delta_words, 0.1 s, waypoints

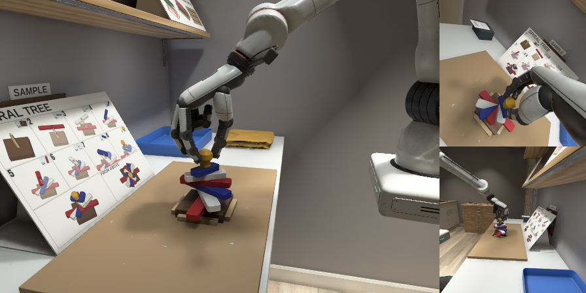R -33 194 631, 1 100 0, -100 1 -7, 21, tips 11 44 176, 43 82 178, 16 91 176, -14 59 87, -31 57 79. Base. Camera 354, 0 28 96, 100 0 0

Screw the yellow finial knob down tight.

R up 1 tipaway 0 close 16t511514498i495492499m498489498r500500500l500500500 B500500500
